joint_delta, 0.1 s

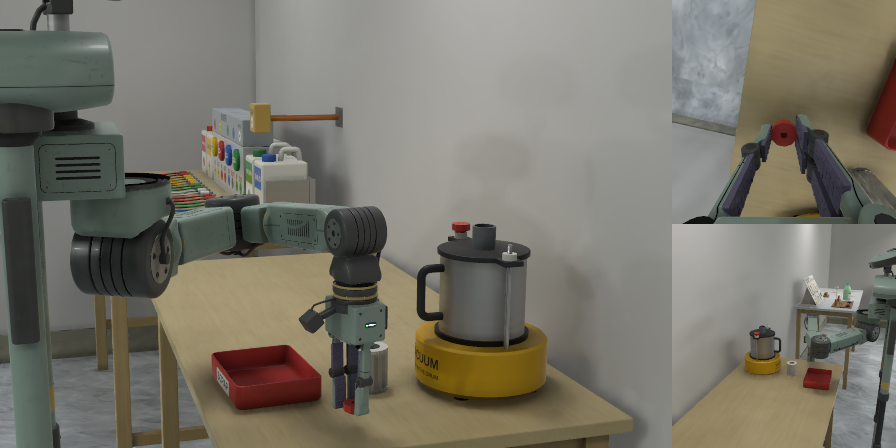R joints -61 87 84 139 87 97 88, 542 -43 51, 0 0 -100, -26 97 0, 29. Torso joints 612. Base. Camera 153 -1314 557, 27 95 -19, 96 -27 0

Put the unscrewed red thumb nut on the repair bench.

R495487534505534488626495 B500500500
